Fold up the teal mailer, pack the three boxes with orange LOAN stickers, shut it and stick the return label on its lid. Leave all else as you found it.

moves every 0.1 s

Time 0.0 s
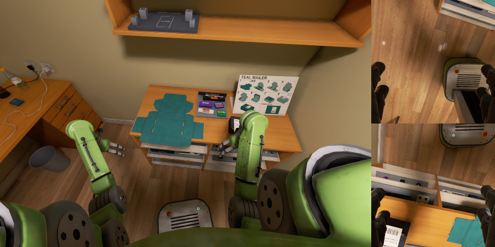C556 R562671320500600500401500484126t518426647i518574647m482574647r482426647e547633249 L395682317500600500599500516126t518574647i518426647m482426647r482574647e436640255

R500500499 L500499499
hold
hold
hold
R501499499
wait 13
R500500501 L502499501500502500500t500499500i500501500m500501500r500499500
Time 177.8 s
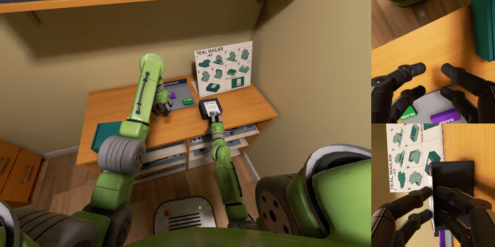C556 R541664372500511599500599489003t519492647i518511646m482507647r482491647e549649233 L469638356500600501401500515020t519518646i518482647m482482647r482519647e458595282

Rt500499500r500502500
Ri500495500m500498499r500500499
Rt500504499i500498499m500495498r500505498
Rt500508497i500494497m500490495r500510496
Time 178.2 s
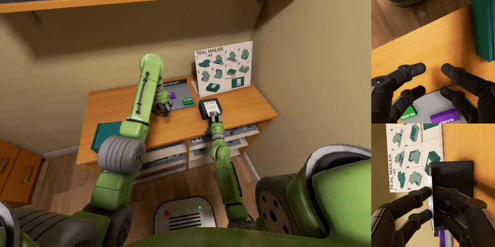C556 R541664372500511599500599489000t519492647i518506646m482505647r482492647e549649233 L469638357500600501401500515020t519518646i518482647m482482647r482519647e457595282

Rt500511495i500490494m500485492r500516493
Rt500510495i500489494m500484492
hold
Ri500490495
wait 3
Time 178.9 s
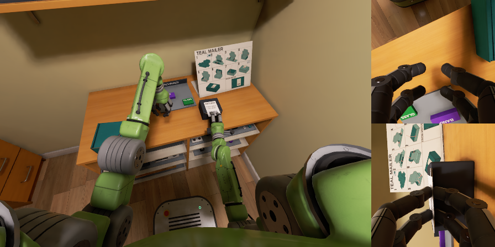C556 R541664372500511599500599489000t519493646i518505645m482505647r482493647e549649233 L469638356500600501401500515020t519518646i518482647m482482647r482519647e457595282

R500499499
R500494499
R500489499499500500500
R500484498499500500500
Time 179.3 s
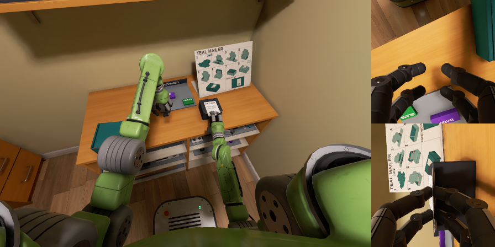C556 R541662372500513599500599487000t519494646i518506645m482507648r482495646e549648233 L469638356500600501401500515020t519518646i518482647m482482647r482519647e458594282

R500478498499500500500
R500472499499500500500r500510495
R500467498499500500500t500509496i500491496m500476488r500504498
R500466496499500501500t500510496i500492497m500472487r500500501
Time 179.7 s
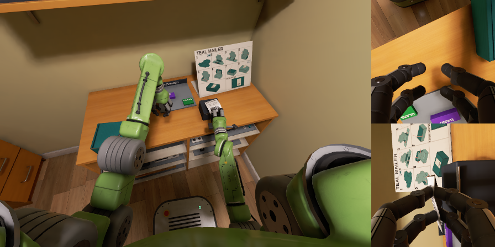C556 R541651371500515599501599485000t519494646i518506645m482510649r482499644e549646232 L469638356500600501401500515020t519518646i518482647m482482647r482519647e457594282

R497477494497500501500t500509496i500490496r500502500 L498499498
R481488493 L488501499500498500500
R464498489i500488494m500480489r500508497 L476502500500497500500
R456500487500501500500 L471502500500497500500
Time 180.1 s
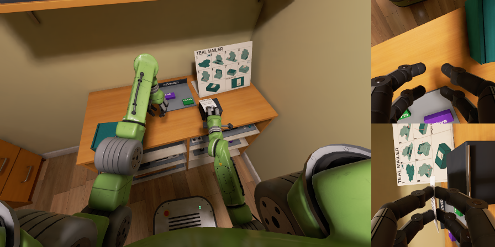C556 R531647368500518598500598482000t519495646i518507646m482507648r482496645e551645232 L462638356500600501401500513020t519518646i518482647m482482647r482519647e455595282

R455498486 L471501499501496500500
R456498485 L471500498501496500500
R456498485500500500500 L471501498500496500500
R456499486 L472501499500496500500
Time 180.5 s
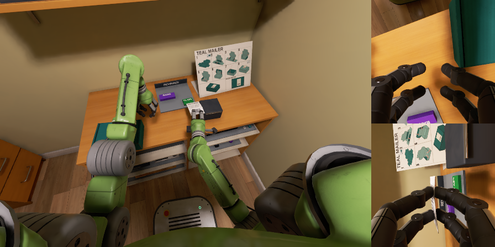C556 R511646362501518598499598482000t519495646i518507646m482507648r482496645e556646237 L450639356500600501400500507020t519518646i518482647m482482647r482519647e450596281

R456499487 L472502499500496500500
R456500487499500500500 L472502499500497500500
R456499486 L472501499501497501500
R456498486 L471500499501496501500
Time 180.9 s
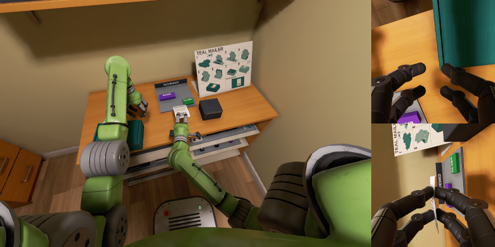C556 R492646355502519598499598481000t519495646i518507646m482507648r482496645e552648246 L438640356500600502400500501020t519518646i518482647m482482647r482519647e446597280

R456499486500500500500t499507497i500488495m500480489r500508498 L472501499500496500500
R456499486 L472501499500496500500
R456499486499500500500 L472501499500496501500
R456499486 L472501499501496501500
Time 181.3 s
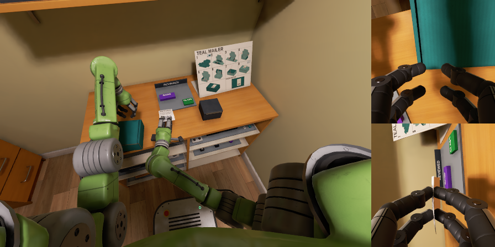C556 R473646349502519598499598481000t518495646i518506646m482506648r482494647e541648253 L425641356500600502400500495020t519518646i518482647m482482647r482519647e441597281

R457499486499500500500 L473501499501497500500
R457499486m500481489r500510495 L473501499500497500500
R457499487499500500500e481495505 L473501499500496500500e488504505
R457499487e463490507 L473501499501496500500
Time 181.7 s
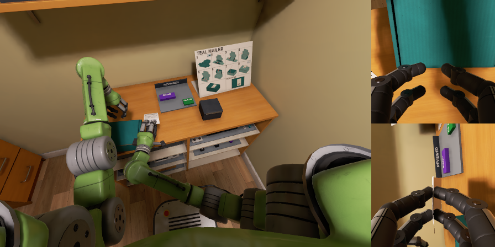C556 R456646344502520598499598480000t518495646i518506646m482505647r482494647e527645257 L415641356500600502400501491020t519518646i518482647m482482647r482519647e436598283

R456499486499501500500e460488506 L472501499501496501500
R456499486e460486504 L472501498500496501500
R460499486e464486503 L475500499500497500500
R476498491 L486499499
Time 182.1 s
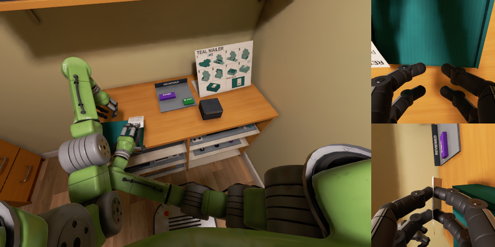C556 R436645337504520598499598480000t518495646i518506646m482505647r482494646e510638258 L402641355501600502401501485020t519518646i518482647m482482647r482519647e431597284

R493499497 L496499499
L502499499
hold
hold
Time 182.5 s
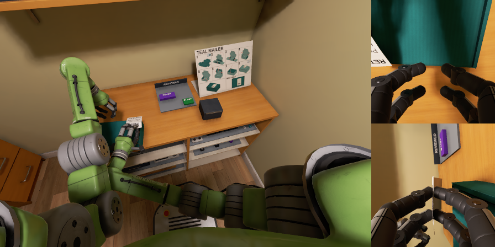C556 R435645337503521598499598479000t518495646i518506646m482505647r482494646e508638258 L401641355500600502401500485020t519518646i518482647m482482647r482519647e430597284

hold
L501499499
L502499500
hold
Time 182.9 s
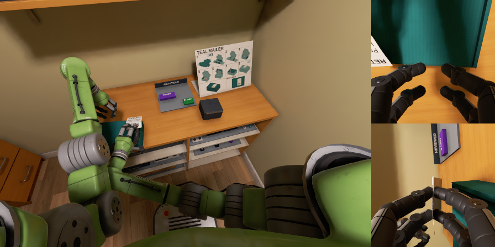C556 R435645337503521598499598479000t518495646i518506646m482505647r482494646e509638259 L401641356500600502401501485020t519518646i518482647m482482647r482519647e430597285

hold
hold
hold
B499504500
B498514499
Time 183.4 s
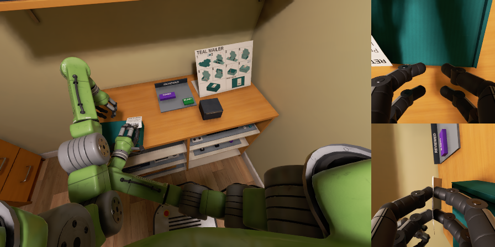C556 R435645337503521598499598479000t518495646i518506646m482505647r482494646e508638258 L401641356500600502401500485020t519518646i518482647m482482647r482519647e429597284

B496528498
B494538498
B494540499
B495535499
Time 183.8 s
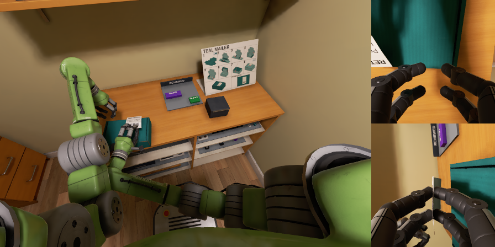C556 R435645337503521598499598479000t518495646i518506646m482505647r482494646e505638257 L401641355500600502401500485020t519518646i518482647m482482647r482519647e427597283

B496523499
L507497501500499501500
hold
hold
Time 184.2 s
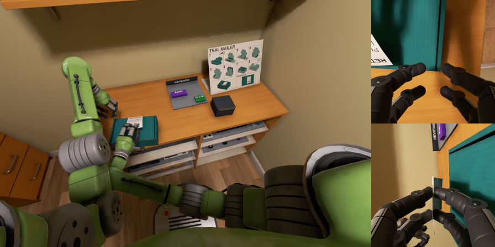C556 R437645338503521598500598479000t518495646i518506646m482505647r482494646e512638259 L403642356500600503401501484020t519518646i518482647m482482647r482519647e433597285

hold
hold
hold
hold
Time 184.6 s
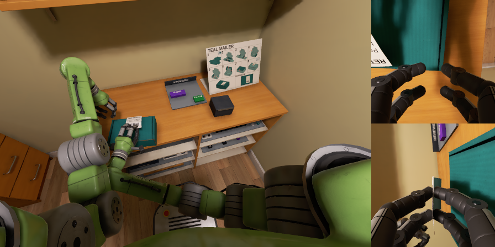C556 R435645337503521598500598479000t518495646i518506646m482505647r482494646e509638259 L401641356500600503401500484020t519518646i518482647m482482647r482519647e430597285

Rt500508496i500490495
hold
hold
R499503499498503500500e492489502 L499499499500502500500
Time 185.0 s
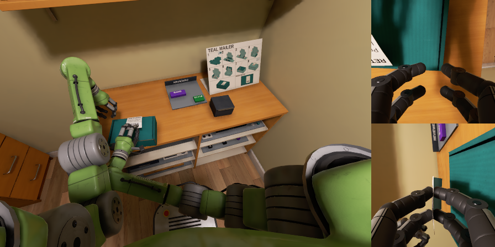C556 R435645337503521598499598479000t518495646i518506646m482505647r482494646e508638258 L401641356500600502401500484020t519518646i518482647m482482647r482519647e430597284

R496506500497505500500 L500499500500504500500
R496508500496505501500 L517501502
R499509501495504501500 L537502504501501501500
R501507503495502501500 L546500506
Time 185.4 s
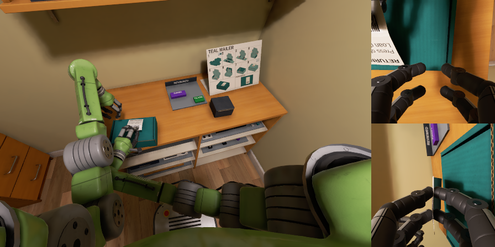C556 R434650338510526596497596474000t518495646i518507646m482505647r482494646e504635260 L409644357500600503401500488020t519518646i518482647m482482647r482519647e434599284

R502508503495500501500 L548501506501500500500
R501506501 L545505505
R500502500499500500500 L540510504
L528518502
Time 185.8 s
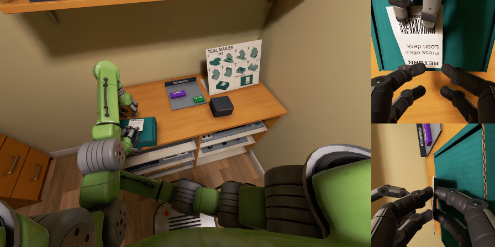C556 R434653339510531595496595470000t518495646i518507646m482505647r482494646e502634261 L425645359499600504401499488020t519518646i518482647m482482647r482519647e441601283

L516527500
L507528499
L502524498501500500500
L501519498
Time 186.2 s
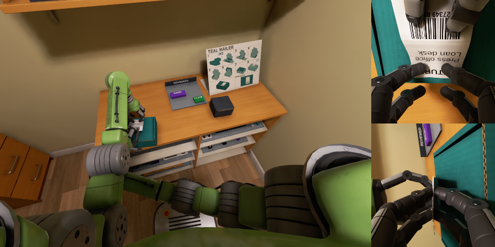C556 R434653339510531595497595469000t518495646i518507646m482505647r482494646e503634261 L432658360499600504401500488020t519518646i518482647m482482647r482519647e443607282

L501514499
L501508499
hold
R501498499i500491496
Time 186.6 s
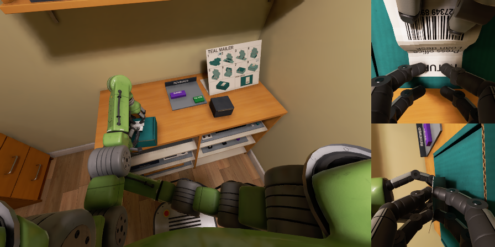C556 R434653339510531595497595469000t518494646i518506645m482506647r482494646e502634261 L431660360499600505401500488019t519517646i518482646m482482647r482519647e443609282

Lt499501502
Rt500506498i500493498m500485493r500509497 Lt499502502
Rt500502499i500498499m500495498r500503499
Rt500499500i500501500m500501500r500499500
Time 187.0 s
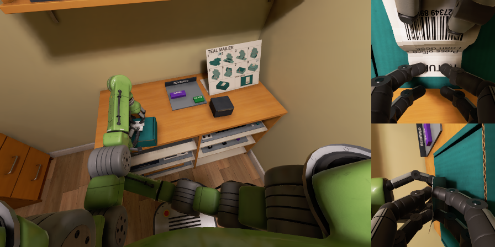C556 R434653339510531595497595469000t519494647i518506646m482506648r482494647e502634261 L431660360499600504401499488018t518516646i518482646m482482647r482519647e443609282

hold
Rt500498500i500502500m500502500r500498500 Lt500504502
Ri500503500r500497500 Li500499501
Rt500494500i500507500m500507499r500494500 Li500498501
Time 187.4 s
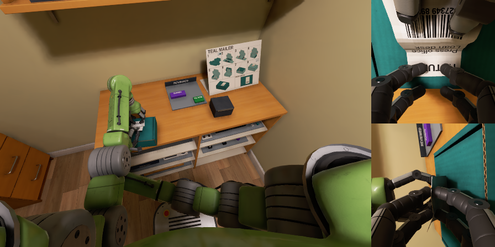C556 R434653339510531595496595470001t518491647i518508646m482509648r482492647e502634261 L431660360499600504401500488018t518517646i518483646m482482647r482519647e443609282

Rt500493500i500508501m500510499r500493500
Ri500506501m500510499r500494500 Lt500504502
Rm500508499 Li500497501
Rm500505499 Lt500505501
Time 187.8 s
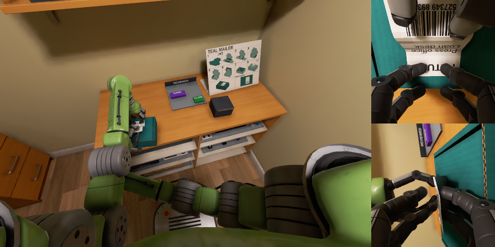C556 R434653339510531595496595470015t518485647i518515646m482518646r482485647e502634261 L431660361499600504401499488018t518517647i518483646m482482647r482519647e443609282

hold
Rm500501500
Lt500505502i500496502
R501499498m500499501 Lr500499500
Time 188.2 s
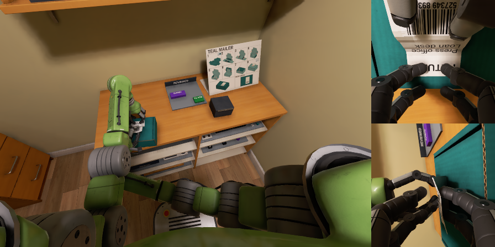C556 R434653339510531595497595470015t518485647i518516647m482520646r482484647e502634261 L431660360499600504401500488018t518517646i518483646m482482647r482519647e443609282

R502499489m500498501 Li500495502
R503499478501500500500m500497500
R503501472
R504503471m500497500 Lt500506502
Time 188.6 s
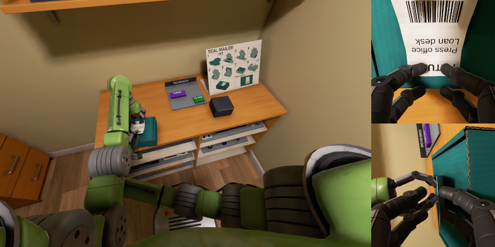C556 R435653331510530595497595470015t518485647i518516647m482518646r482484647e504636258 L431660361499600504401500488018t518517646i518483646m482482647r482518647e443609282

R504511471499500500500 Li500494502
R503520472498500500500
R502529481497500500500
R502532492497500500500 Li500493502
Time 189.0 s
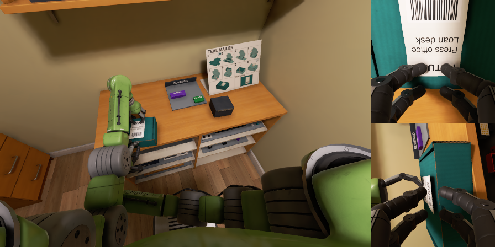C556 R436661320510532594497595468015t518485647i518516647m482516647r482484647e507638254 L431660361499600504401500488018t518517646i518483646m482482647r482518647e443609283

R501525502
R500515508 Lt500507502
R500507506
Li500493503
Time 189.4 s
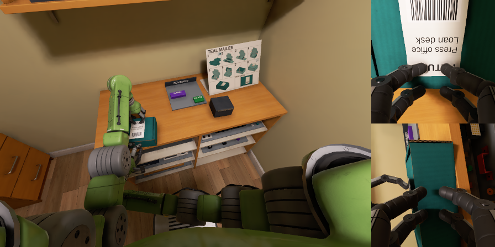C556 R436669322510534594497594467015t518485647i518516647m482516647r482484647e506638255 L431660361499600504401500488019t518517646i518483646m482482647r482518647e443609282

Li500492503
hold
Lt500506502
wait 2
R501499501
Li500492503
Lt500505502i500491503
Rr500499500
hold
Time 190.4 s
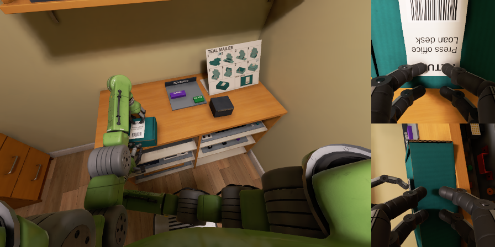C556 R436669322510534594497594466015t518485647i518516647m482516647r482485646e506638255 L431660361499600504401500488020t518519647i518482647m482482647r482518647e443609283

L501505494
L502504487i500491502
Rr500498501 L502504481t500503501
L503504479499500500500
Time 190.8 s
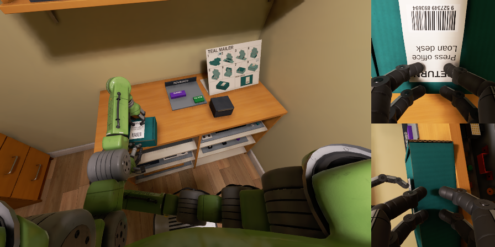C556 R436669322510534594497594466015t518485647i518516647m482516647r482485646e506638254 L432660356499600505401500488028t518522648i518478648m482482647r482518647e444610278

L503504479t500500501i500497501
L503503479t500499500i500499501
Rr500498501 L503503480499500500500t500499500i500500501
L503503480t500498499i500502500
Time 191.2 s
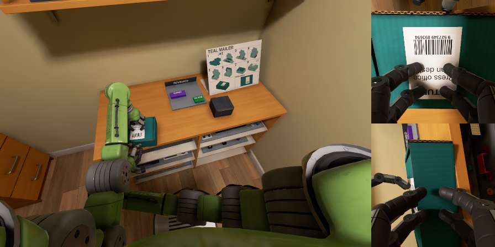C556 R436669322510534594497594466015t518485647i518516647m482516647r482485646e506638255 L433660349500600504401500488028t518521648i518477648m482482647r482518647e445611271

Rr500497501 L502503480i500502500
L502502480499500500500t500498499i500502500
L502502484i500502500
hold
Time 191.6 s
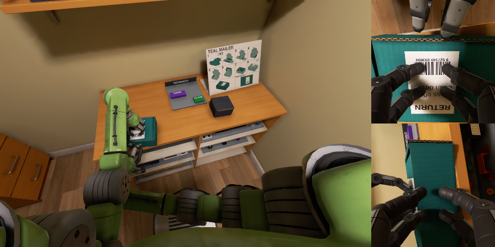C556 R436669322510534594497594466015t518485647i518516647m482516647r482485646e506638255 L434661341500600503401500488023t518519647i518480647m482482647r482518647e446612264

L501501497i500501500
Rr500497501
Li500501500
R503498496t500495500i500505500m500505500r500491501 L500493498t500505500i500495500m500495500r500506500
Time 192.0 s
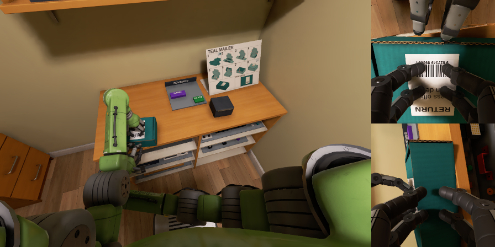C556 R436669322510534594497594466015t518484647i518516647m482516647r482484647e506638254 L434661340500600503401500488022t518519647i518481647m482482647r482518647e446612264

R507494491t500492500i500507500m500507500r500488501 L499478497502500501500t500506500e500498498
R510491487r500492500 L492467496504500501500t500504500e498501497
R510490485r500498500e506502497 L480466494505500501500i500499500r500502500e494503500
R510491485500501500500r500502499e509501495 L468472492504500500500e489505501
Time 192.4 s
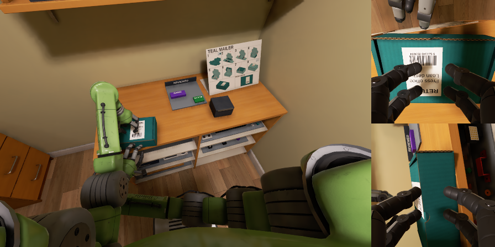C556 R440665316510534594497594466029t518477647i518522647m482522647r482475647e510640253 L427648339499600509401500488031t518524647i518477647m482477647r482523647e444612263

R510491486 L458480491503500500500e486502501
R510491486 L454485490503500501500
R510491486 L453485490503500501500
R511491486 L453485489503500501500
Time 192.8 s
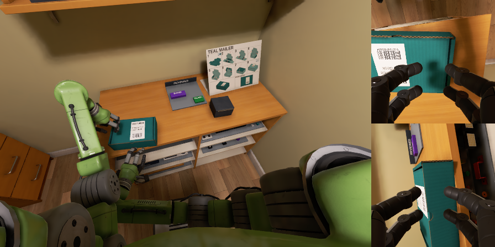C556 R444662310510534593497594466030t518477647i518523647m482523647r482477646e515641250 L407641335499599514401501488031t518524647i518477647m482477647r482523647e438612262

R511490486 L454484489503500501500
R509493489 L464488491502500501500
L483494496
R502499499
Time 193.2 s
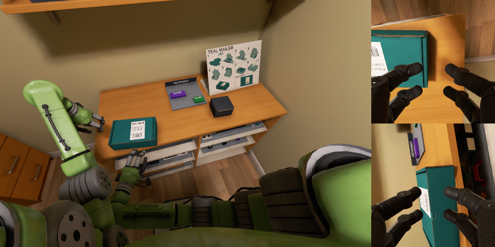C556 R447660307510534593497594466030t518477647i518523647m482523647r482477646e518641250 L395638332499599516401501488031t518524647i518477647m482477647r482523647e432610263

L502499499
hold
L502499499501500501500
hold
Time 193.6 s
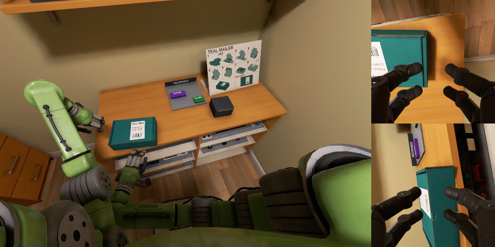C556 R447660307510534593497594466030t518477647i518523647m482523647r482477646e518641249 L395638332498599517401500488031t518524647i518477647m482477647r482523647e433610263

L501500499500500500500
hold
hold
hold
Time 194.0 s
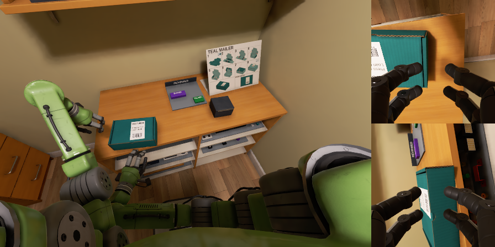C556 R447660307510534593497594466030t518477647i518523647m482523647r482477646e518641249 L395638332498599517401500488031t518524647i518477647m482477647r482523647e433611263

hold
hold
hold
hold
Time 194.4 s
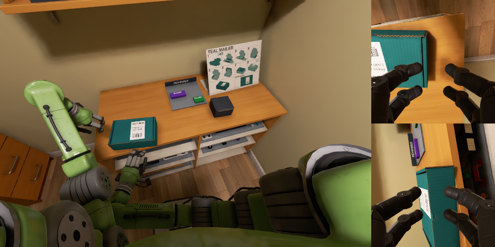C556 R447660307510534593497594466030t518477647i518523647m482523647r482477646e518641249 L395638332498599517401500488031t518524647i518477647m482477647r482523647e433611263

hold
hold
hold
hold
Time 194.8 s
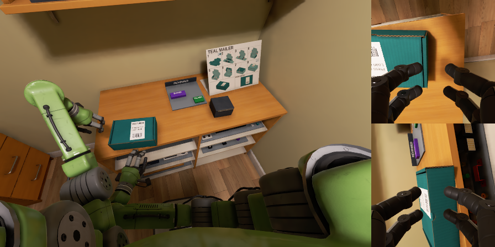C556 R447660307510534593497594466030t518477647i518523647m482523647r482477646e518641249 L395638332498599517401500488031t518524647i518477647m482477647r482523647e433611263

done
